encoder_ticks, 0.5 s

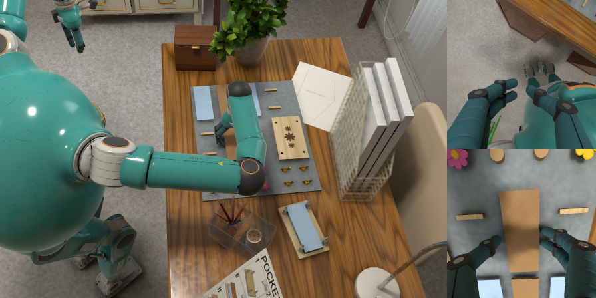R joints 83 72 -61 105 -97 85 91, 499 -265 30, 0 -1 -100, -78 63 -1, 67, tips 0 -42 145, 12 41 147, -12 42 147. L joints 132 74 -52 137 -43 100 -3, 253 149 321, 0 1 -100, -26 -97 0, 14, tips 0 16 146, 12 -14 147, -12 -14 147. Torso joints 396. Base. Camera -173 -789 1271, 42 35 -84, 70 -71 5
2990,2866,1349,3243,944,3010,3084,67,0,-42,145,12,41,147,-12,42,147,3555,2891,1461,3606,1561,3182,2011,14,0,16,146,12,-14,147,-12,-14,147,396,0,0,2048

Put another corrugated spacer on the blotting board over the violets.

2984,2863,1347,3240,939,3002,3083,64,0,-40,145,12,39,147,-12,39,147,3555,2891,1461,3605,1561,3182,2011,14,0,17,146,12,-15,146,-12,-15,146,396,0,0,2048
